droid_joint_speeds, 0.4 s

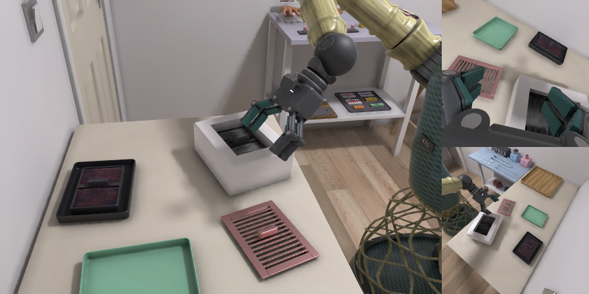R joints 128 22 72 120 73 63 87, 678 122 944, 67 22 -71, 32 -95 1, 112. Torso joints 393. Camera 843 819 1392, -9 -83 -55, -99 11 0

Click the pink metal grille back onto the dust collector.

[-0.07, -0.45, 0.06, -0.20, -0.01, 0.07, 0.25, 0.00, 0.000]
